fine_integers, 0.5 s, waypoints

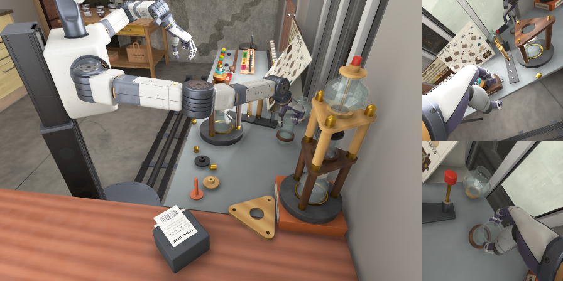R 774 -346 100, 0 0 -100, 100 0 0, 52, tips 15 13 124, 24 80 125, 7 81 125, -10 40 63, -21 39 57. L 470 110 273, -3 0 -100, -88 47 2, 45, tips 15 -17 125, 24 -77 126, 6 -77 125, -10 -40 66, -21 -39 60. Base. Camera 131 -1068 710, 30 73 -61, 93 -38 0
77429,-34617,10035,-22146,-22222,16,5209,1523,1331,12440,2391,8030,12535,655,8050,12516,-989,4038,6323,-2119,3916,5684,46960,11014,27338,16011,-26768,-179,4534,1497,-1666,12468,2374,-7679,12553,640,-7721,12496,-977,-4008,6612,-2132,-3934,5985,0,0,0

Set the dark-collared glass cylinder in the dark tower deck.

76494,-33955,18493,-22147,-22287,-27,3637,1615,2975,12253,2263,7122,12435,655,7050,12316,-981,4032,5878,-2081,3973,5298,46946,11029,27345,16012,-26768,-176,4543,1490,-1654,12467,2370,-7679,12517,605,-7710,12506,-989,-4007,6565,-2108,-3932,6013,0,7,1
